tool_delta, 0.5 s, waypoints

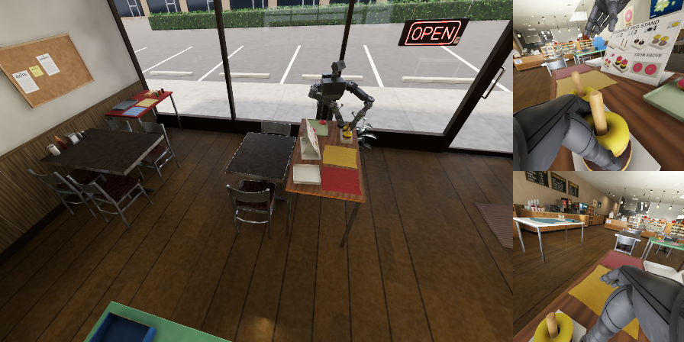R 832 1165 2015, 52 85 -13, -14 -6 -99, 81, tips 13 -17 100, 17 93 102, 4 97 102, -10 97 98, -23 94 81. L 953 1315 2133, -51 84 16, 39 7 92, 75, tips 12 2 105, 17 -85 106, 3 -86 106, -10 -81 102, -24 -90 84. Base. Camera 1401, -4 67 75, 100 6 0

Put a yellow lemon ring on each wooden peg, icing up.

R500500500t500500500i500503498m500500500r500500500l500499500 L498500502500500500506t500507497i500489496m500493498r500491500l500494496 B500500500
